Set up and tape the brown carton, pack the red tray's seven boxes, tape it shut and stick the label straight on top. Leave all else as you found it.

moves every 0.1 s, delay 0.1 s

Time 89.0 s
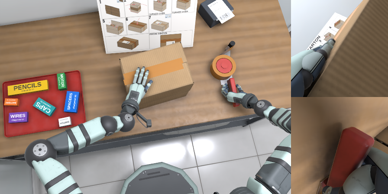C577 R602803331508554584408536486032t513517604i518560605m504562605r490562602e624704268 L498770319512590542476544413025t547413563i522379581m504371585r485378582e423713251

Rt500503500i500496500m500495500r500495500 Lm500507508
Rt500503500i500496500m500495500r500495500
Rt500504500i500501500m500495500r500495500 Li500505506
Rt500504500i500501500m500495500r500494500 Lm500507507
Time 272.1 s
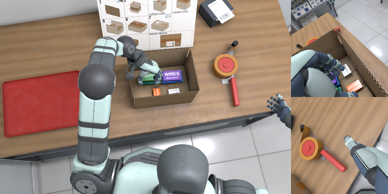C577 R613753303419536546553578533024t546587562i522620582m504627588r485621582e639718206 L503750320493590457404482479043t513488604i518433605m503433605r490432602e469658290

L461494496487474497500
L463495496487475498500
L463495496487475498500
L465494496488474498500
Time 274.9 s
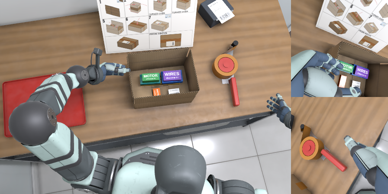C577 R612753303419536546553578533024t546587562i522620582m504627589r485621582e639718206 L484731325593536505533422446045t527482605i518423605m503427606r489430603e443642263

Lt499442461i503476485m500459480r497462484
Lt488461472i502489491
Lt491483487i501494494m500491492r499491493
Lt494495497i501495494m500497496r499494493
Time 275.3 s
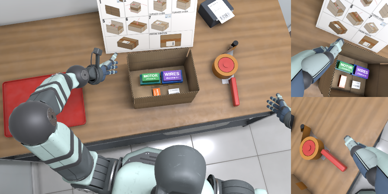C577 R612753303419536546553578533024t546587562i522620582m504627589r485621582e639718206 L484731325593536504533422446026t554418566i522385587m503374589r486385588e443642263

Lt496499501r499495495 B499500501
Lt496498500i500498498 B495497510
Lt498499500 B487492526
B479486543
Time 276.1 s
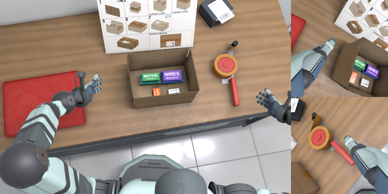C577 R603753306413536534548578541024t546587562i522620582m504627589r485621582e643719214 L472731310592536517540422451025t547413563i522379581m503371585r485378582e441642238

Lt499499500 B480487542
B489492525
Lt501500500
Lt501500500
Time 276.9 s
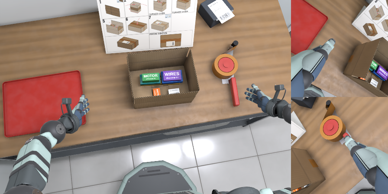C577 R592753308409536520542578547024t546587562i522620582m504627588r485621582e646718222 L463732292588536531547422458025t546413563i522379581m503371585r485378582e442642220

hold
hold
hold
hold
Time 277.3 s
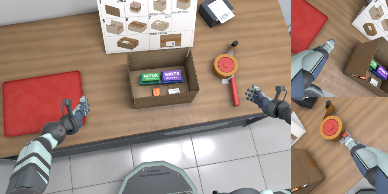C577 R593753307409536521542578547024t546587562i522620582m504627588r485621582e646718222 L463731291588536531547422458025t546413563i522379581m503371585r485378582e442642220

Le507499505
Le522498516
Le534499525
Le537502529
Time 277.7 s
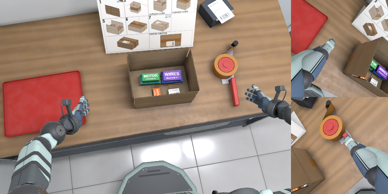C577 R592753307409536521542578547024t546587562i522620582m504627588r485621582e646718222 L463731291588536531547422458025t546413563i522379581m503371585r485378582e446642223

Le535506530
Le533510530
Le531514530
L499500498e529518531
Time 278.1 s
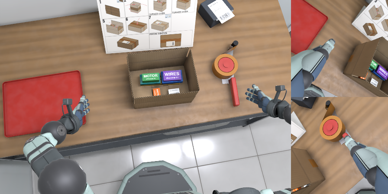C577 R593753307409536521542578547024t546587562i522620582m504627588r485621582e646718222 L463731292588536531547422458025t546413563i522379581m503371585r485378582e462644235

Rm500502497 Le527521530
L500500498500501500500e524523529
Le517521523
hold
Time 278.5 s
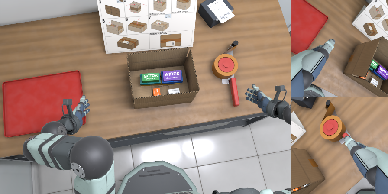C577 R593753307409536521542578547024t546587562i522620582m504627588r485621582e646718222 L463731291588537531547423458025t546413563i522379581m503371585r485378582e474652247

Rm500502497
hold
hold
hold
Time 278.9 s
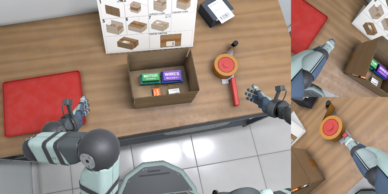C577 R593753307409536521542578547024t546587562i522620582m504627589r485621582e646718222 L463731291588536531547422458025t546413563i522379581m503371585r485378582e475655250

hold
L500501501499500500500
L501504503498501499500
L502507505497503498500
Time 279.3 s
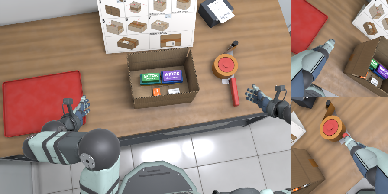C577 R593753307409536521542578547024t546587562i522620582m504627589r485621582e646718222 L464732292588537531547422459025t546413563i522379581m503371585r485378582e476655250

L503509509495503498500e493504506
L506512513494504498500e492503505
L509513516494504497500e491505506
L512513520494504497500e489508508
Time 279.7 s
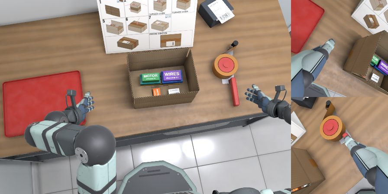C577 R593753307409536521542578547024t546587562i522620582m504627589r485621582e646718222 L465736296590536524543418462025t546413563i522379581m503371585r485378582e473656252

L516513524494505496500e489509509
L520512529495504496500e487510510
L523511534496503496500e485510509
L525508538497501496500e482511509
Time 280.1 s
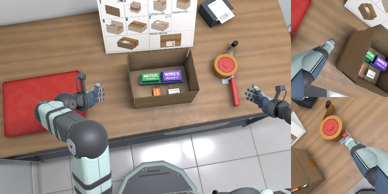C577 R593753307409536521542578547024t546587562i522620582m504627589r485621582e646718222 L474742308594532513535412467025t546413563i522379581m503371585r485378582e468660256

L525505540499499496500e480512508
L521501540501497496500e478511506
L514500537502494498500e475509504
L506500532502492499500e472507500
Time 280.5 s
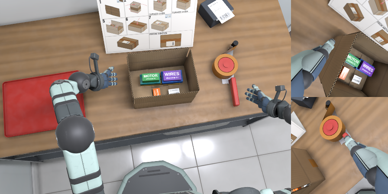C577 R593753307409536521542578547024t546587562i522620582m504627589r485621582e646718222 L483744323595527513530410469025t546413563i522379581m503371585r485378582e459665259

L500500524502492501500e471506497
L495499516501493503500e471504494
L493497509500494504500e472503493
L492495502499495504500e473503492
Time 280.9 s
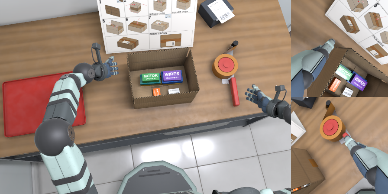C577 R593753307409536521542578547024t546587562i522620582m504627589r485621582e646718222 L484744336593528524535411471025t546413563i522379581m503371585r485378582e447667258

L492494497498497504500e475504491
L492491494497498504500e476505490
L491489491496499503500e477505490
L490487488496500502500e478504489
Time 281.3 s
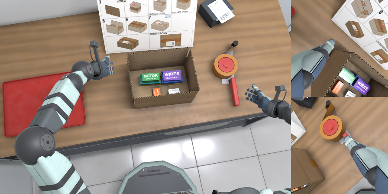C577 R593753307409536521541578547024t546587562i522620582m504627588r485621582e646718222 L481741335590534527541412475025t546413563i522379581m503371585r485378582e435668253

L490486485496500502500e480505489
L491485484496501502500e482505489
L491484484497501502500e484505490
L491484484497501501500e486504491
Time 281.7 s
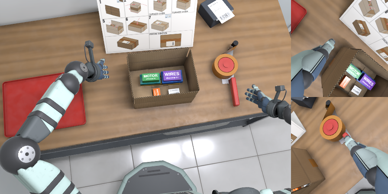C577 R593753307409536521542578547024t546587562i522620582m504627588r485621582e646718222 L478735329589538524543412479025t546413563i522379581m503371585r485378582e426670248

L491486485497501501500e488504492
L492487486497501501500e490504494
L493489488498501500500e492504495
L494492490499501500500e494503496
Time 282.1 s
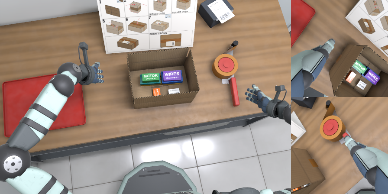C577 R593753307409536521542578547024t546587562i522620582m504627588r485621582e646718222 L474729324589540522544412482025t546413563i522379581m503371585r485378582e420671244

L495494492499501500500e497502498
L498496495
hold
hold
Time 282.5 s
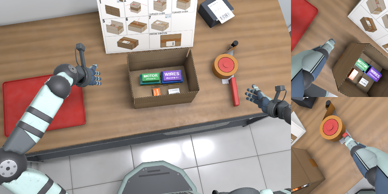C577 R593753307409536521542578547024t546587562i522620582m504627588r485621582e646718222 L473727321589541520544412483025t546413563i522379581m503371585r485378582e418672242

hold
hold
R478496512496499500500 L508510502
R456493526492497499500 L518521505
R446494533490497499500m500502497e475423562 L521527509
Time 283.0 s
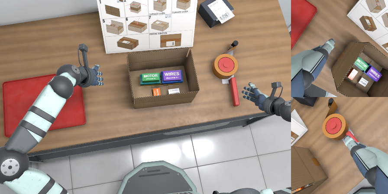C577 R587752311409537518541579545024t546587562i522620582m504627588r485621582e646713225 L476730322589541520544412483025t546413563i522379581m503371585r485378582e418672243

R444495533490497500500e464444562 L521527509
R443494531490497500500e457462560 L522525507500500500500
R444492530490497500500e451473557 L523523505
R445493529490497500500 L523523505
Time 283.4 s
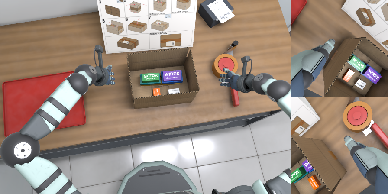C577 R566751323409540509540584536024t546587562i522620582m504627588r485621582e632686251 L484740326589541520544412483025t546413563i522379581m503371585r485378582e423677251

R446494527491497500500 L524522506
R446494515495498500500 L534513506
R449496501 L543502505
R459502494 L542502502
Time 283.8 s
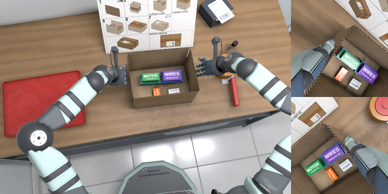C577 R540749334409541500539588526024t546587562i522620582m503627588r485621582e611681269 L498749329589540520544412483025t546413563i522379581m503371585r485378582e430681258

R468509494m501500500r500500501 L535508501m501500500r500499499
R472516495m501499501r500499501 L529516501m500504505
R475522497m501499501 L524522501
R481526498500500501500 L518527501m499506508r499502502
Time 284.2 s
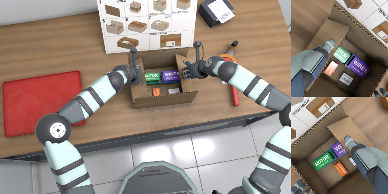C577 R528752332409541500540588527026t546587562i522620582m503631584r485623581e603681274 L510752330589542520545412483027t546413563i522379581m505367579r486375579e441683264

R487528499 L513529500m498506508
R494527499m501499501 L507527499m498507509
R499521499m500499500 L502521498m497505506r500501501
R502497499m500500499 L497497498500500499500m497503504
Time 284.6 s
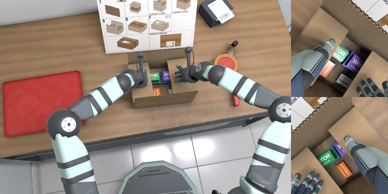C577 R522764332409541500540588526025t546587562i522620582m504629586r486619585e598687278 L516764331589541520545412483025t546413563i522379581m505372587r485378581e445689268

R506472499m499500498 L493472498
R515454499m499501497 L484455496m498501502
R522449499m499502495 L478449495m499500500
R524447500m500503495 L475447496m500499498
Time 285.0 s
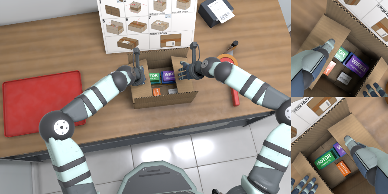C577 R525755332409541501540588526024t546587562i522620582m504627589r486619585e601682275 L513755331589541520544412483023t546413563i522379581m503375590r485378582e442684266

R522452501501497500500m500503496 L475452495501502500500m501497496
R511472504506487498500m500501500 L478472490506510504500
R499494506512477495500 L480494485512517509500m501496496
R491504506515471494500 L482505482514521511500
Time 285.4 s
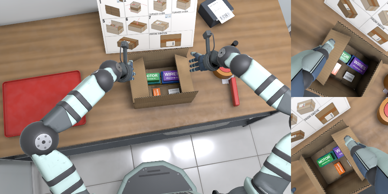C577 R534736333410543492537585537025t546587562i522620582m504630584r486619585e605674269 L503737327589544514546415473023t546413563i522379581m503375591r485378582e435674257

R490505505515470494500m500499500 L482507481515522512500e486495488
R491504504516470494500m500499500 L483506479515522512500m500497496
R491504503516471495500 L483505478515522512500
R491504503515471495500 L484504479515522512500
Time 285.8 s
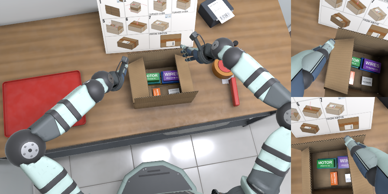C577 R530739335424555465520570568025t546587562i522620582m504628586r486620585e597672272 L495740319582557498545433441025t546413563i522379581m503372587r485378582e429671251

R491504504515471494500 L484505479515522512500m500499498
R490504504516470494500 L484506480515522512500
R489504503516470495500 L483506479515522512500
R490504502515471495500r499503497 L484506479514522512500
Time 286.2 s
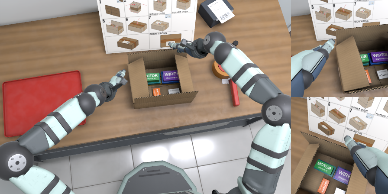C577 R527741337449570451490552585025t546587562i522620582m504628586r486620585e587672275 L487743310568573488531457415024t546413563i522379581m503373589r485378582e423668244

R491504502515471494500 L484506478514522512500
R491504501516470494500r500503496 L485505478515522512500
R490504501516471495500 L485506478515522512500e481508482
R490504501515471495500r501500500 L485506478514522512500
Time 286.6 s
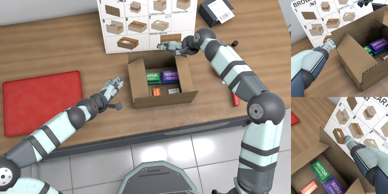C577 R523744338477585452456535582025t546587562i522620582m504628586r485622581e578672277 L480746301549586487507481402024t546413563i522379581m503373589r485378582e417668236

R491504501515471494500r500499501 L484506478514522512500
R491504501516471494500 L484506477515522512500
R491504500516471495500 L485507477515522512500
R492505499515470495500 L485507477514522512500
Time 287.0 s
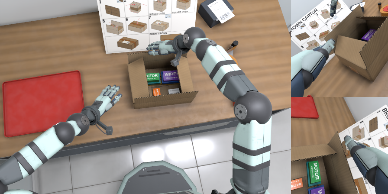C577 R519746339503595468425523563025t546587562i522620582m504628586r485622582e570673277 L472749292530595495476502403024t546413563i522379581m503373589r485378582e408673226

R493505500515470494500 L485506477514522512500
R493506500515471494500 L485506477515522512500e478533468
R493505500515473495500 L486507478514521511500e479546469
R496502499509483497500 L491504486508514507500e487532480
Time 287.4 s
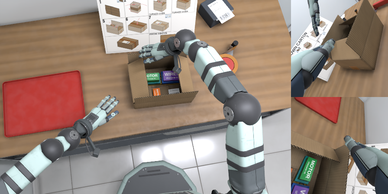C577 R516749341519598495406520529025t546587562i522620582m504628586r485622582e563673276 L465752283514599509445516418024t546413563i522379581m503373589r485378582e399684213

R500500499503494499500 L497501494e497511495
hold
hold
hold
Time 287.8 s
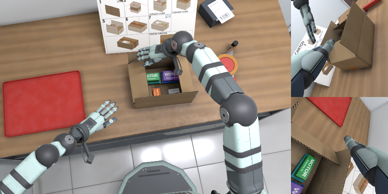C577 R516749341521598502404520520025t546587562i522620582m504628586r485622582e561673276 L463753281511599513438517423024t546413563i522379581m503373589r485378582e395693207

hold
L501499498
hold
hold
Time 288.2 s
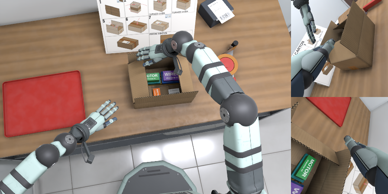C577 R515749341521598502404520521025t546587562i522620582m504628586r485622582e561673276 L463753281511599513438517423024t546413563i522379581m503373589r485378582e395693207

hold
Rt504498501
Rt520483508i499497503m500498502 L501499499
Rt525455522i497494506m500492505r501498502
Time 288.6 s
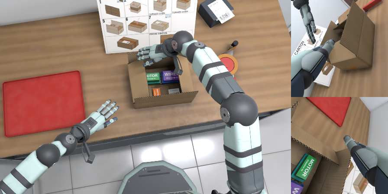C577 R516749341521598502404520521026t549586563i522620582m504628586r485622582e561673276 L463753281511599513438517423024t546413563i522379581m503373588r485378582e395692207

Rt507427532i496493506m500488505r503493504
Rt470412527i497493505m500489502r504492505
Rt444421507i498495503m500490500r503495502
Rt455452495r501497501
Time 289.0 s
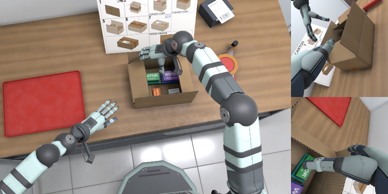C577 R516749341521598502404520521081t552505599i518612589m504615591r489614587e561673276 L463753281511599513438517423024t546413563i522379581m503373588r485378582e395692208

Rt475476490r501497501
Rt490491494r500498501
hold
R500500499t496499498
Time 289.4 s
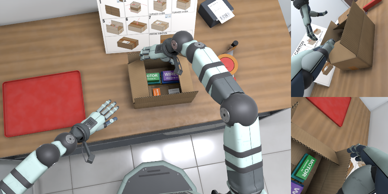C577 R516749341521598502404520521081t515469590i518610590m504610591r489611588e561673276 L463753281511599513438517423024t546413563i522379581m503373588r485378582e395692208

R491507498501500495500t499499499
R479517496502500487500
R483529497501500488500
R499537499
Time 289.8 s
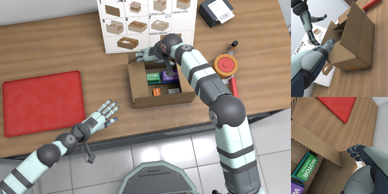C577 R512753341529596503406528521081t513469589i518610590m504610591r489611588e554675275 L463753281511599513438517423024t546413563i522379581m503373588r485378582e395692208

R518538501500500499500
R530535502
R526526502500499503500 L519500505502500500500
R514516501499497506500 L539503512503500499500
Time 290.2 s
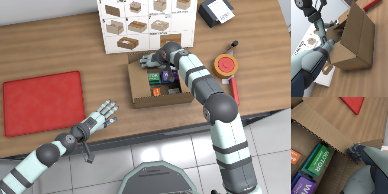C577 R517770341534594503408532521081t513468589i518610590m504611590r489611588e553682278 L464753281511599513438517423024t546413563i522379581m503373588r485378582e395692208

R507511502499497509500m500499501 L552506517504500498500
R506511503498496509500 L557506519504500497500m500498497
R507511503498496509500m500499502 L558505519504500496500
R506511502498496509500t497501500 L558505517505500496500
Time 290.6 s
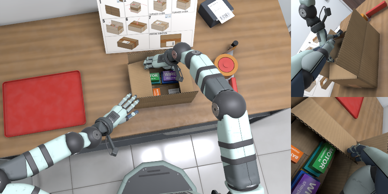C577 R520775343522598503403521515081t513468589i518610590m504611590r489611588e560687282 L485756289514598517439522424024t546413563i522379581m503373588r485378582e407678230

R504514502498494509500 L547511512505500496500
R502518504498491509500m499498501 L531518506504500497500m500498497e518520533
R500521506498489509500t501500500m499498501 L520523503504500497500e508529525
R499521506498488509500 L516524502504500497500
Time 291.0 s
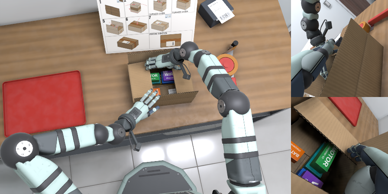C577 R521782345508600501400508504081t511469589i518610590m503611591r489611588e566698285 L503762294518596523440529425024t546413563i522379581m503373589r485378582e421679251

R500516503499492506500t502500500 L511518501503500498500
R502509500
R501503498500499501500t498501500 Lm500498497
R501502497
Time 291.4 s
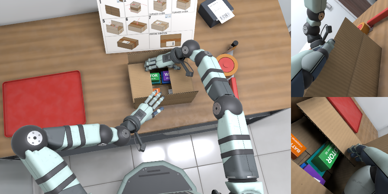C577 R520786346501600500400501495081t516468588i518610590m504611591r489611588e567715286 L507767294521594526441533426024t546413563i522379581m503373588r485378582e424688257

Rt497501501m500499500 L501500499m501499498
L501500500m501497496
L501507504
Rt497501501 L500515510m501497495
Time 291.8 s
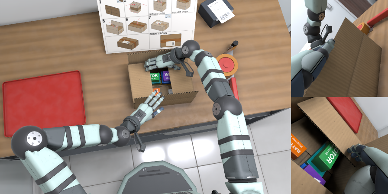C577 R520786346500600500400500495081t515468588i518610590m503611591r489611588e567715286 L507768295521594526441534426024t546413563i522379581m504373588r485378582e424688257

Rt496501501 L498516514m500498496
L498512515498501502500m501501499
Rt496501502 L498509515496501503500m501503502
Rt495501502 L498508515495500504500m500504503
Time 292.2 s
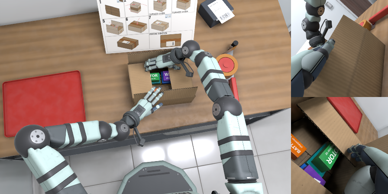C577 R520786346500600501400500495081t514468588i518610590m502610590r489611588e567715286 L506771301521594527441534427028t546413563i523379581m504366580r485378582e424692259

Rm501499501 L498509517495500504500i499500500m501505504
Rm502499501 L497510521495500504500i499500500m501506505
Rt495501500 L497512522494499504500i498501501m501505504
Rt495501500 L497514521494499505500i497501502m501504504
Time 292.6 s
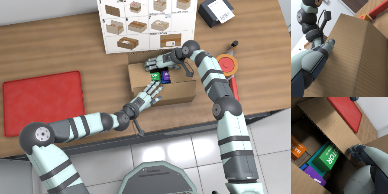C577 R520786346500600501400500495081t512469590i518610590m503611590r489611588e567716286 L505773307519595523440530426027t546413563i525378579m504370582r485378582e427691260

L497517519495500505500i496502503m501503504
Rt497501500m502499502 L497519517495500504500i495503503
Rt499501500 L497522514495499504500i495503503m501502504
Rt500501501i500499501m501498502r500498501 L498523511495499504500i495502503m501502503e511514509
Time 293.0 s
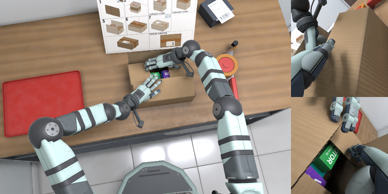C577 R520786346500600501400500495081t510469589i518610590m503611591r489611588e567715286 L504781316514598517438522425025t546413563i525378579m503372585r485378582e432693264

R500487497t502504504i500495504m500495503r500495504 L498518507496499503500i495503504m501500501
R500467496t502507507i500492506m500492506r500492506 Li495504505m501501501
R501456492500504500500t502510509i500490508m500489508r500490508 Li496506506m500499500
R504455487500511500500t501509507i500489508m500489508r500489508
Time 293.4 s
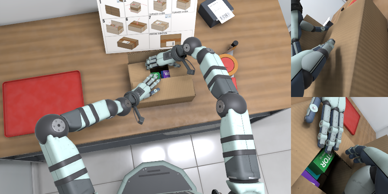C577 R520778346500600500400500495081t512474593i518604594m504605595r489605593e568709286 L503786318512598514438518424025t546413563i523378579m504373587r485378582e435697266

R512469480500514500500t501507504i500488507m500489507r500489507e518442489 Li496505505
R520487473500514500500t500505502i500488506m500489506r500489506 Lm500499499
R524499469499514500500t500505503i500489505m500488504r500489503 Li498505505
R525502469499514500500t500506503i500490503m500488502r500488502
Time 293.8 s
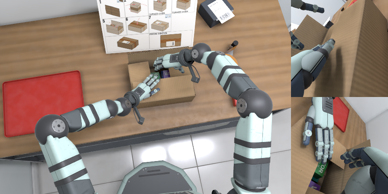C577 R525768339500600501401500513081t513482599i518592602m504594603r489593601e576683282 L503786318512598514438518424025t546413563i521379580m504372586r485378582e435697266

R525502468500514500500t500507504i500491502m500489501r500489500 Li499504505
R524502469500513500500t500507503i500491500m500490500r500489500 L498502499
R518511475499509500500t500509503i500491500m500490500r500490500
R510523485499504500500t500510502i500491500m500495500r500495500 Li499505505
